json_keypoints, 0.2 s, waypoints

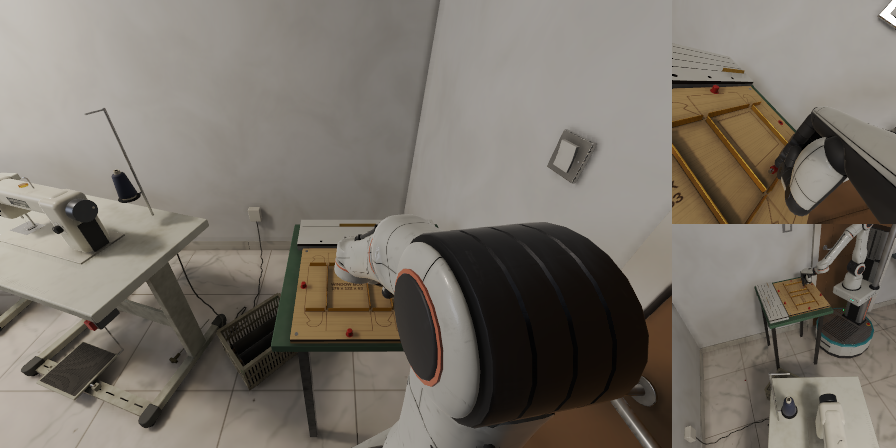R 407 -263 849, -1 -19 -98, -5 -98 19, 0, tips 30 62 114, 24 69 177, 9 62 106, -14 57 94, -32 55 85. Base. Head -23 36. Camera 21 122 1473, 75 -32 -59, -39 -92 0
{"arm": {"points": [408.4, -240.7, 966.3, 407.5, -253.7, 846.6, 406.6, -273.3, 850.4], "thumb": [30.2, 62.3, 114.0], "index": [24.2, 69.0, 177.2], "middle": [8.8, 61.7, 105.7], "ring": [-14.3, 57.1, 94.1], "little": [-31.7, 55.0, 84.7]}, "base": [0.0, 0.0, 0.000], "head": [-0.400, 0.627]}

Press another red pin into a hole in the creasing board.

{"arm": {"points": [410.2, -242.3, 965.9, 409.3, -255.4, 846.2, 408.4, -275.0, 850.1], "thumb": [30.2, 62.4, 113.6], "index": [23.8, 69.4, 177.3], "middle": [8.4, 62.2, 105.4], "ring": [-14.5, 57.0, 94.3], "little": [-31.6, 55.0, 84.6]}, "base": [-0.1, 0.0, 0.000]}
